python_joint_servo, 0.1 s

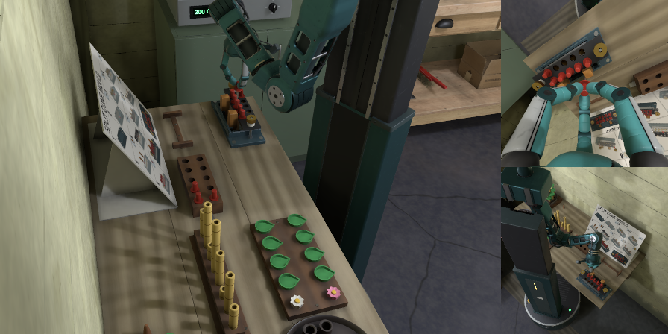R joints 93 10 113 -42 -110 -114, 1 -341 997, 0 -3 -100, 100 3 0, 8, tips 0 -12 152, 11 6 152, -12 7 152. Torso joints 811. Base. Camera 910 544 1741, -57 -51 -64, -70 71 6
arm.servo_j([1.627, 0.173, 1.964, -0.741, -1.927, -1.992])
arm.gripper.move(0.008)
arm.move_thumb(0.000, -0.012, 0.152)
arm.move_index(0.011, 0.006, 0.152)
arm.move_middle(-0.012, 0.007, 0.152)
torso.move(0.811)
base.move(0.000, 0.000, 0.000)

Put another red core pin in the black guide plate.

arm.servo_j([1.721, 0.283, 1.814, -0.751, -1.925, -1.932])
arm.gripper.move(0.000)
arm.move_thumb(0.000, -0.005, 0.149)
arm.move_index(0.001, 0.001, 0.147)
arm.move_middle(-0.002, 0.000, 0.146)
